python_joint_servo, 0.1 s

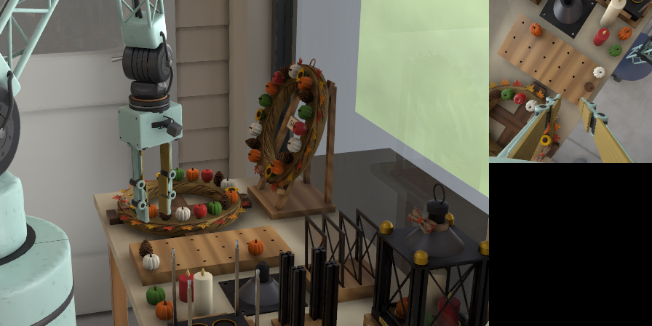R joints 36 48 120 1 11 -62, 565 -384 123, 1 -1 -100, -43 90 -1, 49. Torso joints 283. Base. Camera -1123 -54 858, 89 -29 -35, -31 -95 1
arm.servo_j([0.624, 0.838, 2.098, 0.016, 0.191, -1.083])
arm.gripper.move(0.049)
torso.move(0.283)
base.move(0.000, 0.000, 0.000)

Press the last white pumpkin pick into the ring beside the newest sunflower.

arm.servo_j([0.650, 0.822, 2.182, -0.012, 0.145, -0.920])
